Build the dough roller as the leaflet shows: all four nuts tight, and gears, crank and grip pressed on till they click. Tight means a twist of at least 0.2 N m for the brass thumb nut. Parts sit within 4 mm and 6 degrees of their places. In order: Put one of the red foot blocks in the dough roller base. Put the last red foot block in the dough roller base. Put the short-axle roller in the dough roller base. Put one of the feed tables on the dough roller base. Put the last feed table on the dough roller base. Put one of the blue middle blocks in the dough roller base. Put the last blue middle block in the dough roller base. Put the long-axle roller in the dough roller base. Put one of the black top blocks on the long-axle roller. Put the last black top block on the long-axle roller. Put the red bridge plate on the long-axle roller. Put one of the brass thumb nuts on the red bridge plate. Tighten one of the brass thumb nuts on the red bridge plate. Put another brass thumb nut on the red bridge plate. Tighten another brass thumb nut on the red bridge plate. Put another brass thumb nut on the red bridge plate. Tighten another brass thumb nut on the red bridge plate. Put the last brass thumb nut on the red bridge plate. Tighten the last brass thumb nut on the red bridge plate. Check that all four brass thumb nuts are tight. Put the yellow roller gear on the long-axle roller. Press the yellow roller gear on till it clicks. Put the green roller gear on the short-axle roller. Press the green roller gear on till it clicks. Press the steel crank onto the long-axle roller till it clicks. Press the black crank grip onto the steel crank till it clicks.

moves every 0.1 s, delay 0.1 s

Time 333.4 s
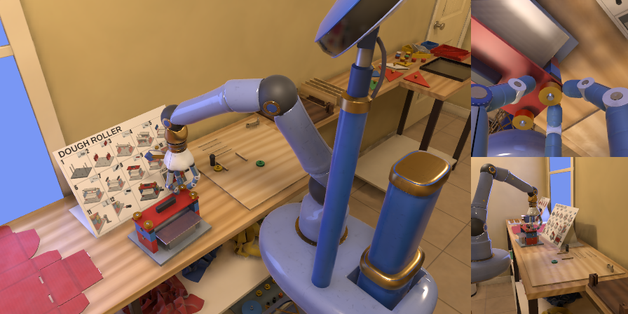C535 R454695481500600500553500585032t500475646i518515645m484517645e522600450

R501487500i503498501m496497501
R500488501
R500493501i502500501m498499500
Rt500499500
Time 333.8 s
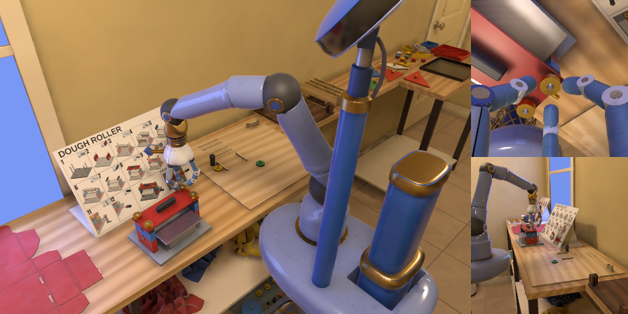C535 R454690481500600500553500585032t500476647i520513646m480513647e524599450

hold
hold
R505499503501491500500t500495500i505502500m495502500
R509498507503481499500t500492500i507504500m492504500
R514498512505472497500
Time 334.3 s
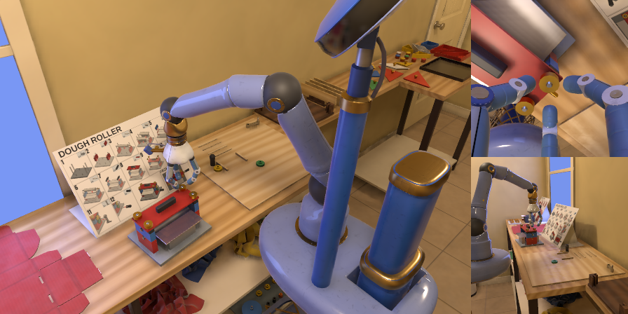C535 R455690482500600501548499587036t500474647i522513647m478513646e525599451

R516499515506464495500m496502500
R517501518505461494500
R516502520505459493500e505497503
R515504521505458491500
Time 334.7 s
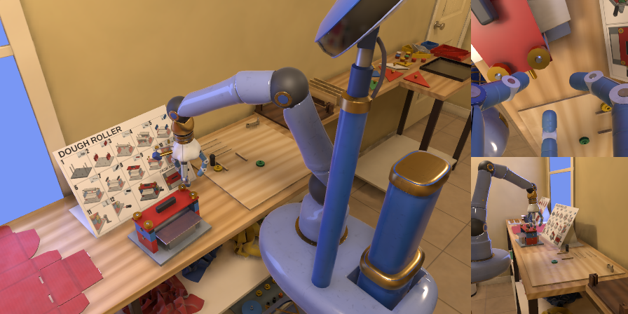C535 R461689488503600509501491600050t500467647i528517647m471516646e529597453

R514506522505458490500
R513507523505460490500
R512508524504460489500
R510509524503460487500
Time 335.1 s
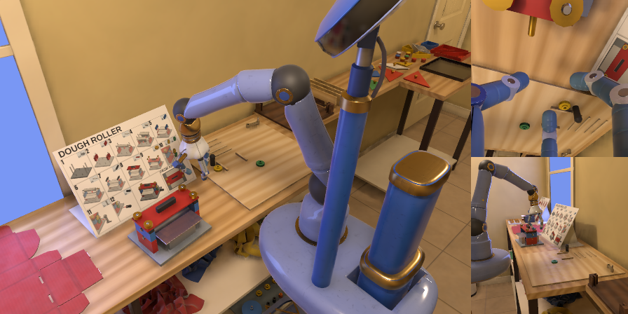C535 R468692498508598520442489581050t500467647i528517647m471516646e530596455

R509511526503460486500
R509513526503461486500
R508514527502461485500
R507514528502461484500
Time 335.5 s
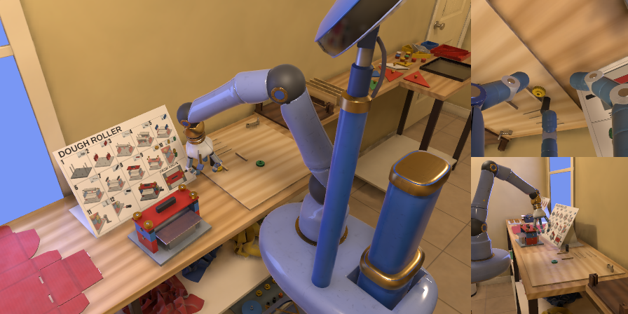C535 R472696509513595530406502534050t500467647i528517647m471516646e527597458

R507515528501462483500
R507516529501462481500
R506516530501462480500
R505516529500463480500
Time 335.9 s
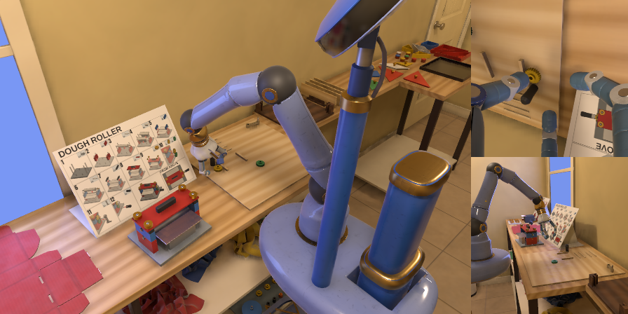C535 R475703522517590539406527478050t500467647i528517647m471516646e522600463

R505516528500464480500e485511509
R505515527500467480500
R506514525499470480500
R504511519499477485500
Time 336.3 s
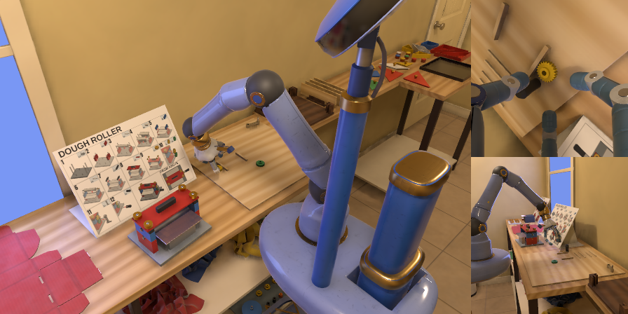C535 R477710535520585549442550436050t500467647i528517647m471516646e516605468

R503507513500484490500
R501503506501493495500
hold
R500499500500500500500
